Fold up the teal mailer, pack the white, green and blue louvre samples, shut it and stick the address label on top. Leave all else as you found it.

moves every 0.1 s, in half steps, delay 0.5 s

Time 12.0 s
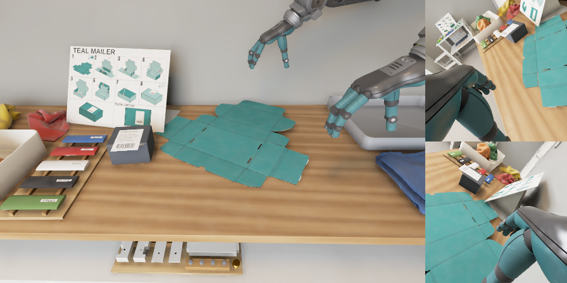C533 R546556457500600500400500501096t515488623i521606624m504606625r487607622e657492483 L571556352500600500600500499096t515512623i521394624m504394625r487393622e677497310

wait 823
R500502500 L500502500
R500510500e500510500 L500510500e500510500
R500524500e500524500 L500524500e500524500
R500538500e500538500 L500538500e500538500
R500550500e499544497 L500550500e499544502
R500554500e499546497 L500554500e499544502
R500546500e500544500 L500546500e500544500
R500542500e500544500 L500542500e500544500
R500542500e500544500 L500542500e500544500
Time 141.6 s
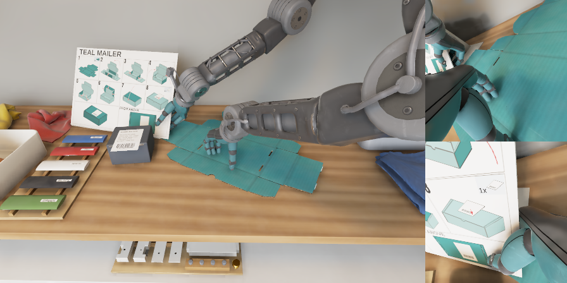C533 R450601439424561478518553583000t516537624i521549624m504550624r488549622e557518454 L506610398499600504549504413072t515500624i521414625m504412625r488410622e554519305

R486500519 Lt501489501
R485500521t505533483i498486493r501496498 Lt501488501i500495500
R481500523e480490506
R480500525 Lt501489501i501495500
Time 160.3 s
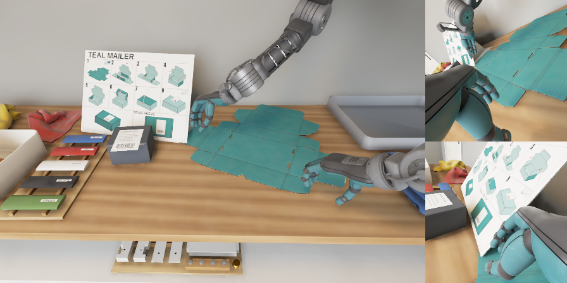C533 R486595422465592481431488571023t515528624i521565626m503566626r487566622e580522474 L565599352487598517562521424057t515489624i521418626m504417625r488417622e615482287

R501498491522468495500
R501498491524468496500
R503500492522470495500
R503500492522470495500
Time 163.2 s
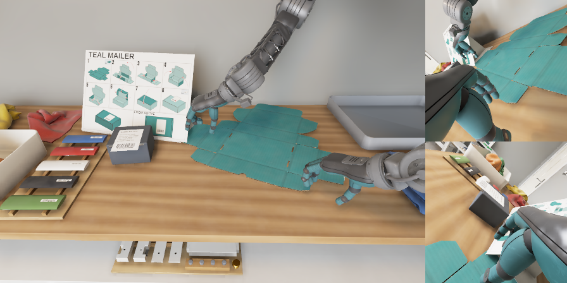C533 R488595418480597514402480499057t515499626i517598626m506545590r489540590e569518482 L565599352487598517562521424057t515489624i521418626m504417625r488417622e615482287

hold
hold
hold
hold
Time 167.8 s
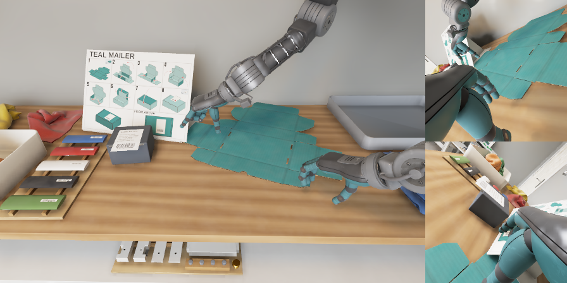C533 R488595418480597514402480498072t515488623i515606624m506544574r490540566e585523471 L563599353488598517559521422057t515489624i521418626m504417625r488417622e610482285

R499500471500490500500 B502500477
R497498470500490500500 B502501477
R495500466499490502500 B502501476
R497500467500490500500 B502501476
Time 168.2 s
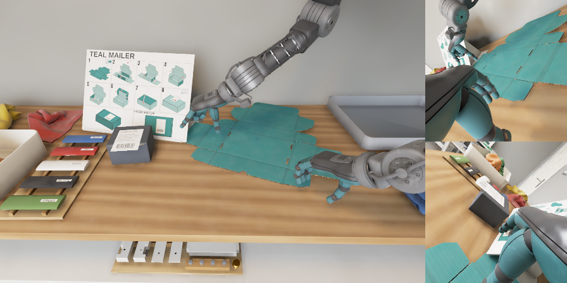C533 R488595418480597514402480499072t515488623i515606624m506544574r490540566e586523469 L560599354489598518554521419057t515489624i521418626m504417625r488417622e603482284

R497500470500490500500 B502501475
R498500466500490500500 B502501476
R498500468500490500500 B502501476
R497500470500492500500 B502501477
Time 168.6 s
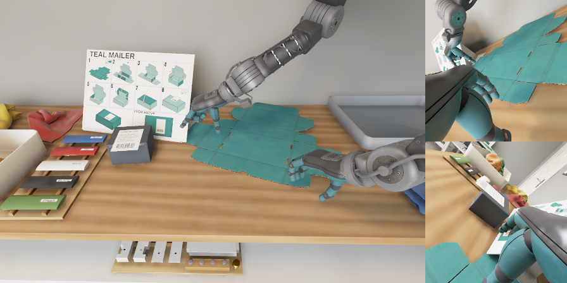C533 R488595418479597514402479498072t515488623i515606624m506544574r490540566e589523467 L557599356490598518549521415057t515489624i521418626m504417625r488417622e595482283

R496500472500492500500 B502501477
R496500472500492500500 B502501478
R497500475500492500500 B502500479
R499500476500492500500 B502500481
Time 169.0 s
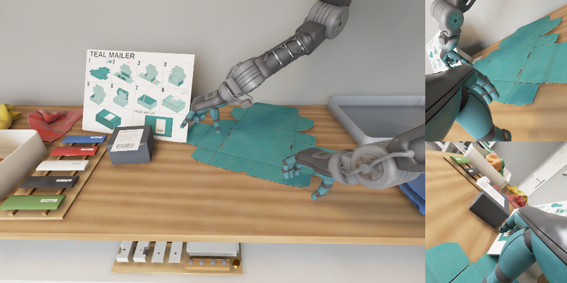C533 R488595418479597514402480498072t515488623i515606624m506544574r490540566e591524464 L553599358491598519543521412057t515489624i521418626m504417625r488417622e586482282

R498500480500492500500 B501501483
R498500477500494500500 B501501485
R498500480500494500500 B501501486
R498500487 B501501488
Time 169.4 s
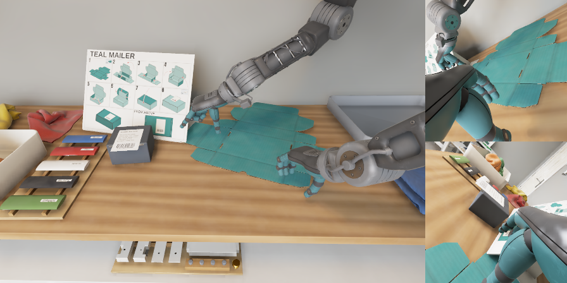C533 R488595418480597514402480499072t515488623i515606624m506544574r490540566e593524461 L550599360493598519537521409057t515489624i521418626m504417625r488417622e578482283

R499500490500496500500 B501500490
R499498490 B501500493
B500501495
R499500494
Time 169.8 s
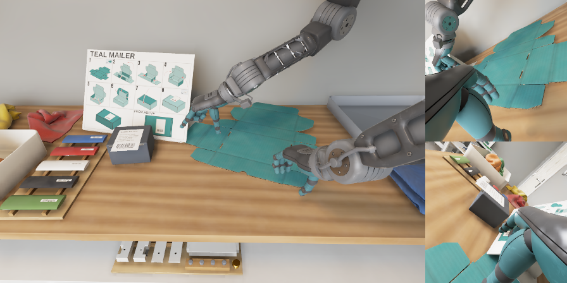C533 R488595418480597515402480499072t515488623i515606624m506544574r490540566e594524459 L548599361494598520532521408057t515489624i521418626m504417625r488417622e573482283

hold
hold
hold
hold
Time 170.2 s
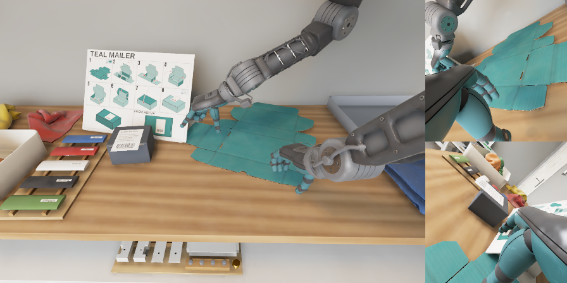C533 R488595419480597515402480499072t515488623i515606624m506544574r490540566e595524458 L547599362494598520530521407057t515489624i521418626m504417625r488417622e570482283

hold
hold
hold
hold
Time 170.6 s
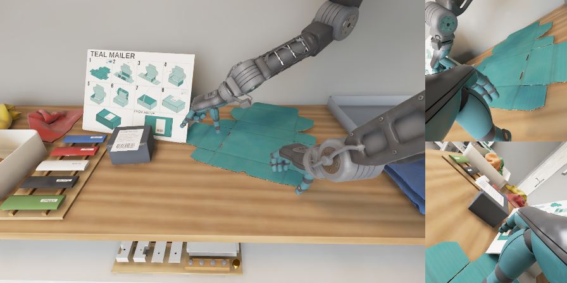C533 R488595418480597515402480499072t515488623i515606624m506544574r490540566e595524458 L547599362494598520530521407057t515489624i521418626m504417625r488417622e570482283

hold
hold
R498502499504492500500t500501500i500499500
R498504499511482502500t500508502i500492502m500500499r500500499
R497504501513476501500t500504501i500496501m499500500
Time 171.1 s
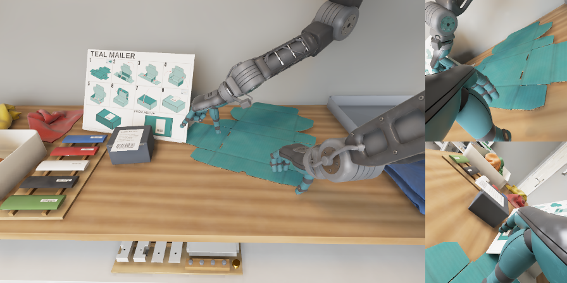C533 R488595418480597515402480499072t515488623i515606624m506544574r490540566e595524458 L547599362494598520530521407057t515489624i521418626m504417625r488417622e570482283

R500506500513476501500t500511502i500489502m500500499
R499506502512476503500t500515502i500486502m500500497r500500497
R500506500515474502500t500504501i500495501m501500500r499500500
R497504501515474502500t500512501i500488501m500500499r500500499
R497506501513474501500t500497499i500503499m500500502r500500502
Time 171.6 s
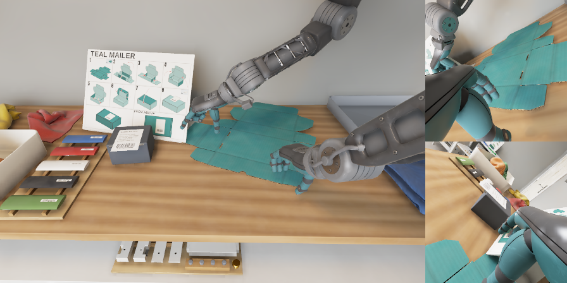C533 R488596418477596518403479488064t515493624i515600625m506544574r490540566e593523460 L547599362494598520530521407057t515489624i521418626m504417625r488417622e570482283

R499506502512476503500t500510500i500490500m500500499r500500499
R499504502512476503500t500495498i500505498m500500502r500500501 L500500500
R497504501513474501500t500498499i500502499r500500501
R497506501515474502500t500497499i500503499
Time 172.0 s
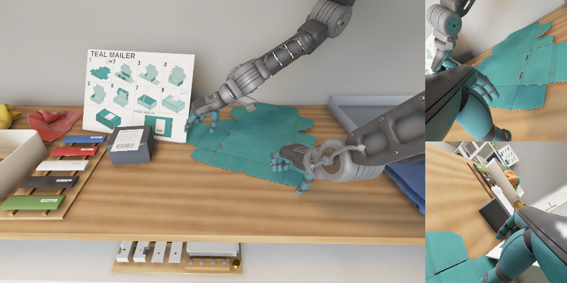C533 R487597419472593524407480468049t515502626i515590627m506544573r490540565e591522465 L547599362494598520530521407057t515489624i521418626m504417625r488417622e570482283

R498506503515476502500t500502500
R499506502513476501500t500507500i500492500m500500499r500500499 L501500498
R499506502513476501500t500503500i500496500m500500499r500500501e474484526
R497506501513474501500t500503500i500496500m500499500r500500501
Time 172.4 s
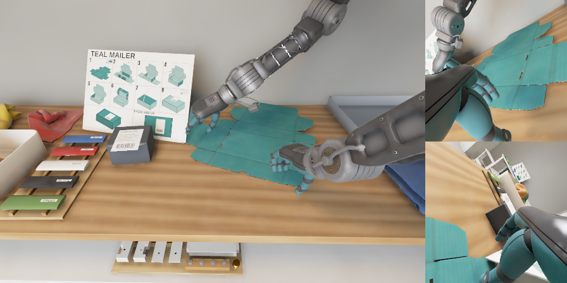C533 R487598419466590527415483450047t515504625i515588626m506544574r490540565e588520469 L547599362494598520530521407057t515489624i521418626m504417625r488417622e570482283

R499504502513474501500t500502500i500498500m500500501r500500501
R499504502512476503500i500496500
R499506502512476503500t500502500
R497506501513474501500t500508500i500495500
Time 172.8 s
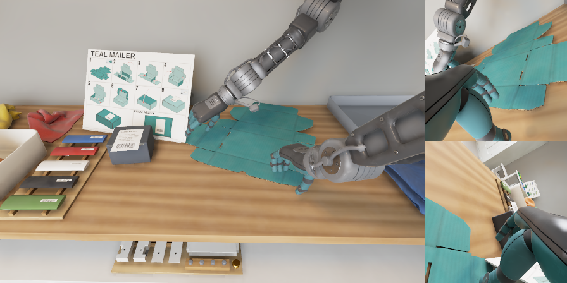C533 R486599420460586530426488434040t515508625i515583626m506544574r490540566e584518474 L547599362494598520530521407057t515489624i521418626m504417625r488417622e570482283

R496504502515474502500t500503500
R498504503515476502500t500508500i500495500
R499506502513476501500t500505499i500492499m500500499r500500499
R497506501513476501500t501516497i501483496m500500497r500500497
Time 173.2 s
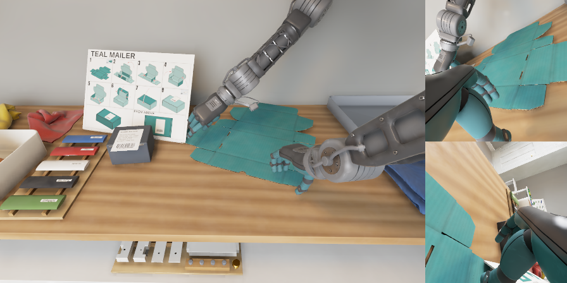C533 R486600420453583530439494421037t515510625i515580626m506544575r490540567e580515478 L547599362494598520530521407057t515489624i521418626m504417625r488417622e570482283

R496504502513478501500t500504500i500497500m500500499r500500499
R499504502511480502500t500502500i500499500
R501502503506488501500t501511498i501491498m500500499r500500499
R502502501t500499501i500503501m500500501r500500501
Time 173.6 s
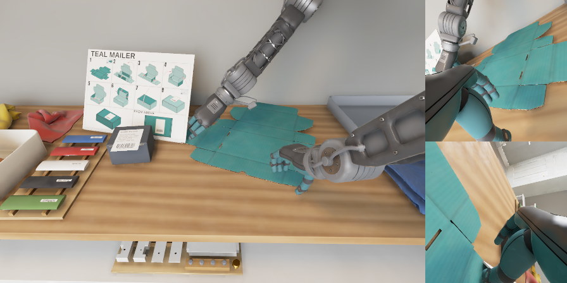C533 R485601420446579530455503411026t515518625i515574625m506544575r490540566e574511481 L547599362494598520530521407057t515489624i521418626m504417625r488417622e570482283

Ri499505501
Rt499493501
hold
hold
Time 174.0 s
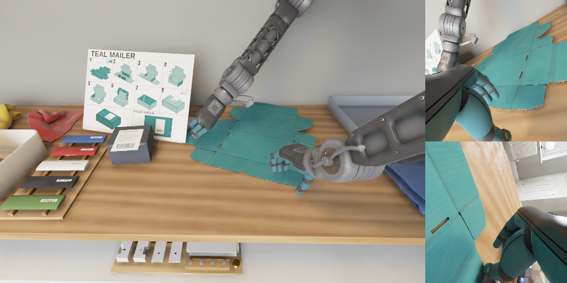C533 R484601421441576528467509406014t516526624i516565624m506543573r490540565e569508482 L547599362494598520530521407057t515489624i521418626m504417625r488417622e570482283

hold
hold
hold
hold
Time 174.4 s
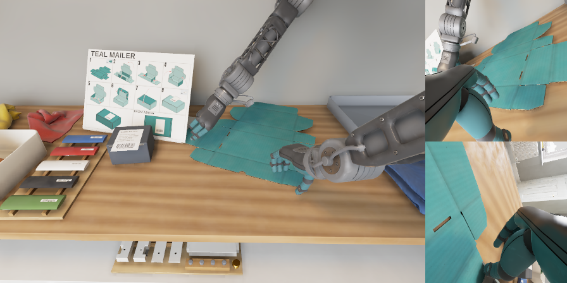C533 R484601421441576528467509406018t515523624i515570625m506543574r490540566e569508482 L547599362494598520530521407057t515489624i521418626m504417625r488417622e570482283

hold
hold
hold
hold
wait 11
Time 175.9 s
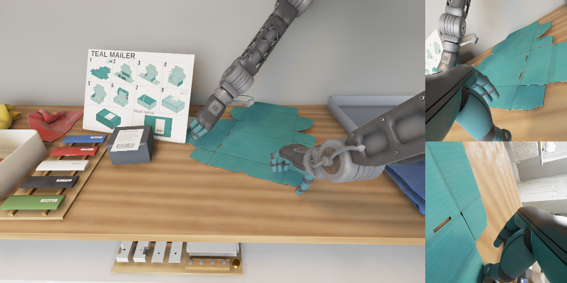C533 R484601421441576528467509406019t515523624i515570625m506543574r490540566e569508482 L547599362494598520530521407057t515489624i521418626m504417625r488417622e570482283

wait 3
R495508504503490499500t500502500i500499500
R490516508506482499500t501507499i501494499m500500499r500500499
R486522510506476499500t500504500i500496500m499500500r500499500
R489526510506476499500t501511498i501489498m500500498r500500498
R486522510506482499500t500502500i500498500m500500501r500500501
R483516508503490499500t500505499i500495499m500500497r500501498
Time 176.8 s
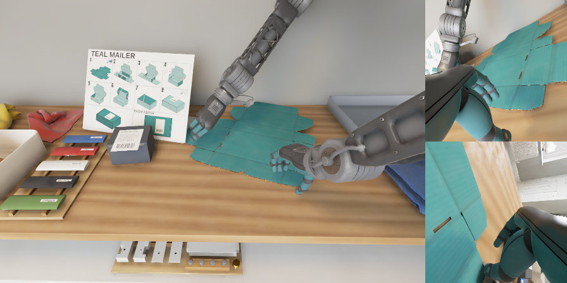C533 R484602421441576527470510405018t515523624i515570625m506543574r490540566e568507482 L547599362494598520530521407057t515489624i521418626m504417625r488417622e570482283

R481510505t499494501i499506501m500500502r500500501
R485510502t499495501i499504501
R485510502m500500502
R485510502
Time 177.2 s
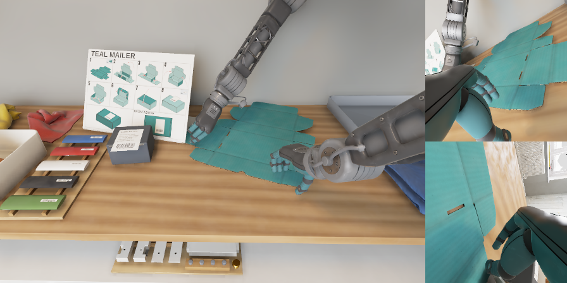C533 R481607423437575521485514402005t516532623i516562624m506543573r490540565e562504480 L547599362494598520530521407057t515489624i521418626m504417625r488417622e570482283

R490504501
hold
R501500503
hold
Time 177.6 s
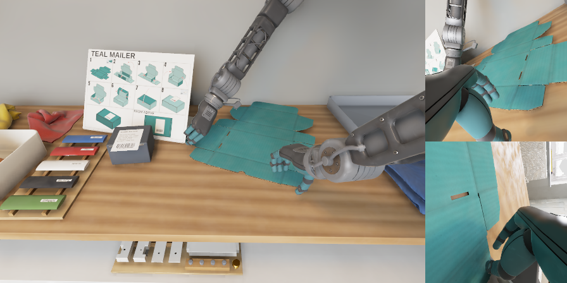C533 R477609424437575520486515402012t515527624i515566625m506543574r490540566e560505476 L547599362494598520530521407057t515489624i521418626m504417625r488417622e570482283

Rt500505500i500496500
hold
Ri500495500
Rt500504500i500495500
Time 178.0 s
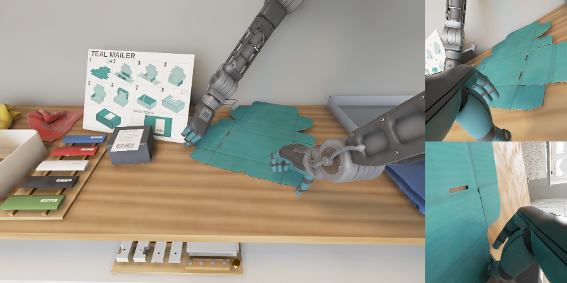C533 R476610424437575520486515402013t515527624i515566625m506543574r490540566e559505474 L547599362494598520530521407057t515489624i521418626m504417625r488417622e570482283

Ri500495500
Rt500503500i501495500
Rt500504500i501495500
Rt500504500i501495500
